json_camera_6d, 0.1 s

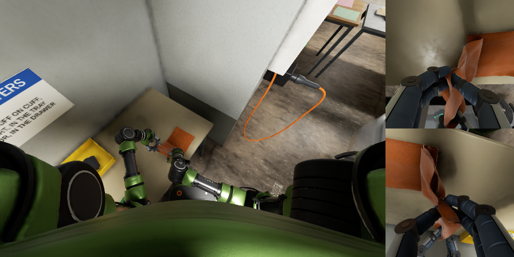R -129 168 833, -37 20 91, -29 90 -32, 0, tips 0 -9 144, 12 2 146, -12 1 147. L -226 112 860, 21 56 80, 65 -69 31, 0, tips 0 4 145, 12 -6 147, -12 -6 146. Base. Head 0 63. Camera 1784, 0 -45 -89
{"right": {"position": [-0.129, 0.168, 0.833], "rotation": [0.883, 0.377, 0.279, -0.286, 0.904, -0.318], "gripper": 0.000, "thumb": [0.000, -0.009, 0.144], "index": [0.012, 0.002, 0.146], "middle": [-0.012, 0.001, 0.147]}, "left": {"position": [-0.226, 0.112, 0.860], "rotation": [-0.729, -0.457, 0.510, 0.652, -0.690, 0.314], "gripper": 0.000, "thumb": [0.000, 0.004, 0.145], "index": [0.012, -0.006, 0.147], "middle": [-0.012, -0.006, 0.146]}, "base": [0.000, 0.000, 0.000], "head": [0.000, 1.100]}

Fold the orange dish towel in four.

{"right": {"position": [-0.143, 0.193, 0.830], "rotation": [0.884, 0.377, 0.278, -0.286, 0.904, -0.318], "gripper": 0.000, "thumb": [0.000, 0.012, 0.133], "index": [0.012, -0.014, 0.137], "middle": [-0.012, -0.018, 0.136]}, "left": {"position": [-0.242, 0.137, 0.858], "rotation": [-0.720, -0.435, 0.541, 0.651, -0.695, 0.306], "gripper": 0.000, "thumb": [0.000, -0.018, 0.132], "index": [0.012, 0.013, 0.137], "middle": [-0.012, 0.009, 0.138]}, "base": [0.000, 0.000, 0.000], "head": [0.001, 1.099]}
